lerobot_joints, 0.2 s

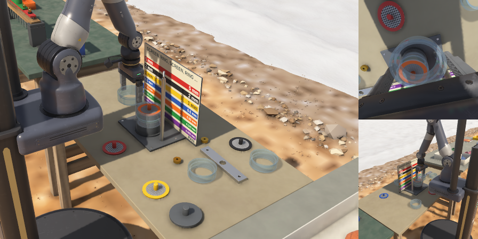R joints -7 32 123 1 24 4, 339 34 179, 1 1 -100, -3 100 1, 104. Torso joints 580. Base. Camera -381 -1228 975, 51 67 -53, 81 -58 5
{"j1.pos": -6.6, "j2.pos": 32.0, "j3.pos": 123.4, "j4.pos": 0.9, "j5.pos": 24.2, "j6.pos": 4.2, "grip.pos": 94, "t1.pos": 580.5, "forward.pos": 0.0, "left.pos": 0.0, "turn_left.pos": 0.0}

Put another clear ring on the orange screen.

{"j1.pos": -1.3, "j2.pos": 34.2, "j3.pos": 117.7, "j4.pos": -0.1, "j5.pos": 27.7, "j6.pos": 0.1, "grip.pos": 84, "t1.pos": 580.5, "forward.pos": -0.1, "left.pos": 0.0, "turn_left.pos": 0.0}
